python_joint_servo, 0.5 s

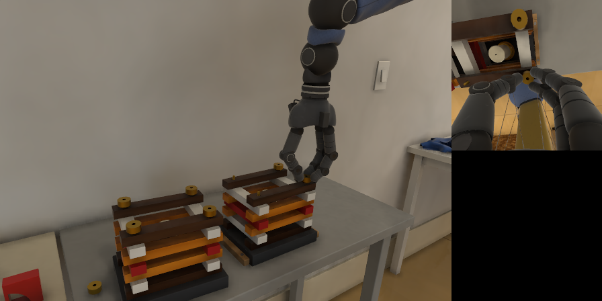R joints 125 49 -127 131 -69 11 -74, 577 -273 180, 0 0 -100, -47 -88 0, 12, tips 0 -19 176, 15 16 177, -15 14 176. Torso joints 631. Base. Camera 261 379 456, 63 -72 -31, -75 -66 2
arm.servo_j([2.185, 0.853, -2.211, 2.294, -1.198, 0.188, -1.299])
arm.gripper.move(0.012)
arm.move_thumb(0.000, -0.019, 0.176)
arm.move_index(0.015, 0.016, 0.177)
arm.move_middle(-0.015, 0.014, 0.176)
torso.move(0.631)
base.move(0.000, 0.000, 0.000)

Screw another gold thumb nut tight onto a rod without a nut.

arm.servo_j([2.163, 0.870, -2.181, 2.292, -1.224, 0.175, -0.366])
arm.gripper.move(0.000)
arm.move_thumb(0.000, -0.007, 0.171)
arm.move_index(0.015, 0.006, 0.173)
arm.move_middle(-0.015, 0.006, 0.173)
